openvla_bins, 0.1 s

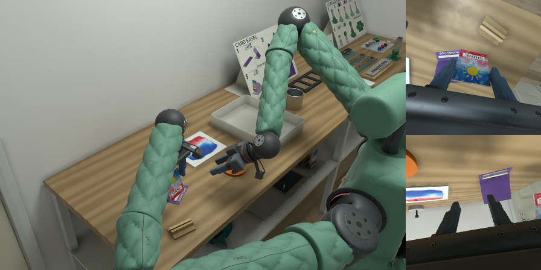R 48 110 1343, -74 37 56, -32 54 -78, 51. L -89 136 1201, 0 79 61, -61 48 -63, 64. Base. Camera 966, 1 -82 -58

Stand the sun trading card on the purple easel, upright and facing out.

128 128 128 128 128 128 117 124 124 145 123 124 116 141 128 128 128
